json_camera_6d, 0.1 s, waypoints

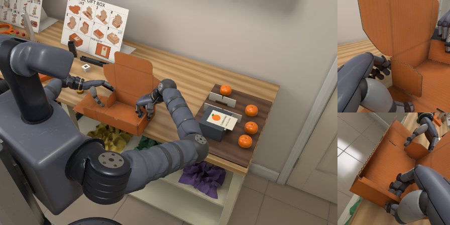R -102 20 1354, 1 72 69, -88 -33 35, 10, tips 16 35 123, 23 59 123, 6 61 122, -10 43 56, -22 42 51. L -289 -66 1471, 60 77 22, -77 63 -12, 74, tips 26 -7 125, 20 -98 125, 4 -92 125, -12 -89 122, -27 -90 109. Base. Camera 1815, 2 -71 -70
{"right": {"position": [-0.102, 0.020, 1.354], "rotation": [-0.481, 0.608, -0.631, -0.877, -0.327, 0.353], "gripper": 0.010, "thumb": [0.016, 0.035, 0.123], "index": [0.023, 0.059, 0.123], "middle": [0.006, 0.061, 0.122], "ring": [-0.010, 0.043, 0.056], "little": [-0.022, 0.042, 0.051]}, "left": {"position": [-0.289, -0.066, 1.471], "rotation": [0.228, 0.102, -0.968, -0.770, 0.628, -0.115], "gripper": 0.074, "thumb": [0.026, -0.007, 0.125], "index": [0.020, -0.098, 0.125], "middle": [0.004, -0.092, 0.125], "ring": [-0.012, -0.089, 0.122], "little": [-0.027, -0.090, 0.109]}, "base": [0.000, 0.000, 0.000]}

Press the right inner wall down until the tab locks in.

{"right": {"position": [-0.100, 0.027, 1.358], "rotation": [-0.484, 0.603, -0.635, -0.875, -0.327, 0.357], "gripper": 0.000, "thumb": [0.022, 0.071, 0.104], "index": [0.021, 0.045, 0.118], "middle": [0.006, 0.048, 0.117], "ring": [-0.011, 0.044, 0.055], "little": [-0.021, 0.041, 0.052]}, "left": {"position": [-0.290, -0.059, 1.476], "rotation": [0.226, 0.100, -0.969, -0.775, 0.621, -0.116], "gripper": 0.077, "thumb": [0.015, 0.000, 0.124], "index": [0.021, -0.093, 0.126], "middle": [0.004, -0.093, 0.125], "ring": [-0.013, -0.089, 0.122], "little": [-0.027, -0.090, 0.109]}, "base": [0.000, 0.000, 0.000]}
